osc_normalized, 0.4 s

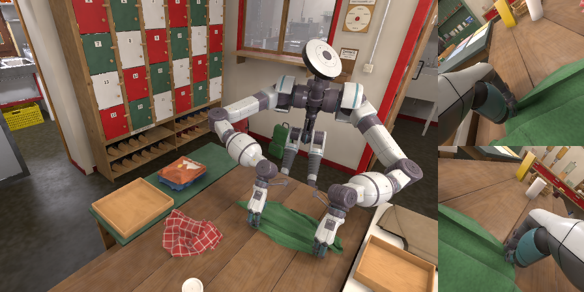R 854 -143 25, 3 -1 -100, 99 -17 3, 0, tips 21 46 154, 32 63 155, 6 62 154. L 903 134 25, 2 -1 -100, -99 16 -3, 0, tips 21 -45 153, 30 -63 155, 6 -62 153. Base. Camera 1667 -10 902, -80 -32 -51, -38 93 2

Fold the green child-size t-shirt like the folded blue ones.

[-0.077, -0.009, 0.394, -0.004, -0.008, -0.021, 1.00, 0.000, 0.000, 0.000, 0.000, 0.000, 0.000, 0.000, 0.000, 0.000, -0.078, 0.025, 0.392, 0.010, -0.006, -0.014, 1.00, 0.000, 0.000, 0.000, 0.000, 0.000, 0.000, 0.000, 0.000, 0.000, 0.000, 0.000, 0.000]
